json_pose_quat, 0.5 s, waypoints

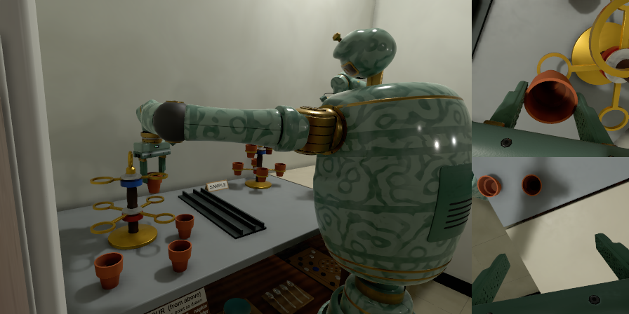R 454 -298 317, 1 0 -100, 100 0 1, 110. L 501 517 160, 1 -1 -100, -41 91 -1, 57. Base. Camera -361 701 408, 85 -49 -20, -49 -87 4
{"right": {"position": [0.454, -0.298, 0.317], "rotation": [0.004, 0.706, 0.708, 0.003], "gripper": 0.110}, "left": {"position": [0.501, 0.517, 0.160], "rotation": [0.003, -0.209, 0.978, -0.006], "gripper": 0.057}, "base": [0.000, 0.000, 0.000]}

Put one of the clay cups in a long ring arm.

{"right": {"position": [0.453, -0.298, 0.317]}, "left": {"position": [0.503, 0.519, 0.153], "rotation": [0.005, -0.213, 0.977, -0.002], "gripper": 0.049}}
